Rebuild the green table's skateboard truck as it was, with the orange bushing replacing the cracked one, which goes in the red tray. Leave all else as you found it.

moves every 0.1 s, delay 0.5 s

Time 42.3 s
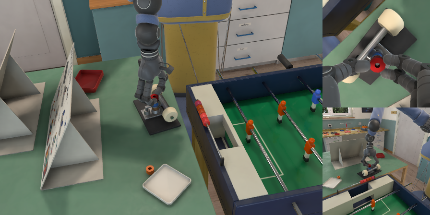C539 R478682492500600500446500416021t500477658i515522660m485520660e414526552

R500499501500504501500t500497500i500504500m500504500e491514497
R501499500500508500500t500497500i500503500e488517496
R501499500500520500500i500501500m500503500e480528495
R501498500500532500500t500499500
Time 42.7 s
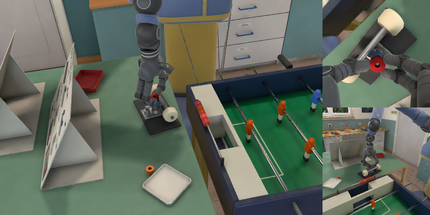C539 R478682492501600500446500416024t500476658i515523661m485521660e411529552

R501499501500541500500
R502498501500547500500m500501500
R501499501500550500500
R500499500500550500500
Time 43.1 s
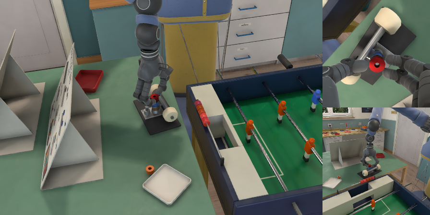C539 R478682492500600500433500426031t500472658i515527660m485525660e405537551

R500499500500550500500e493515497
R501499500500549500500
R501498500500548500500
R500498500500547499500e493514499
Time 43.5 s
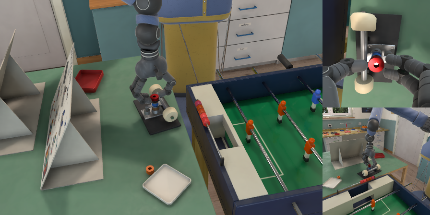C539 R478682492500600500401500484032t500472658i515527660m485526660e400544550

R499499501500548499500
R500499501500548500500
R500499501501548500500e495514498
R501499501501548500500
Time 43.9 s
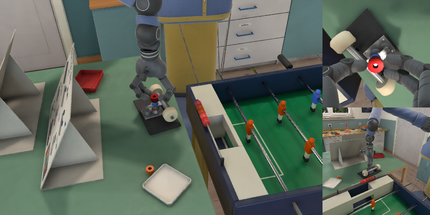C539 R478682491500600500416500555032t500472658i515527660m485526660e397550549

R500498501500548500500
R500499501500548500500e495512499
R500499501500548500500
R501498501500548500500
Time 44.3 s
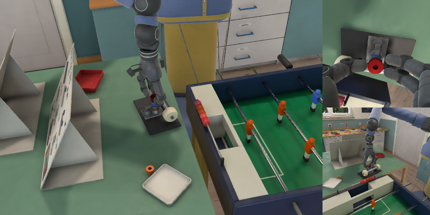C539 R477683491500600500473500596032t500472658i515527660m485526660e394556549

R501499502500548500500e496512499
R500499502500548500500
R500498502500548500500
R500499502500548500500e495511500
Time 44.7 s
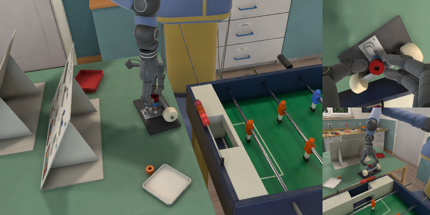C539 R477682491500600500544500590032t500472658i515527660m485526660e392560548

R501499501500548499500
R501498501500545500500e498504500
R501499502500537500500m500499500e504491500
R502498502500526500500e506483501
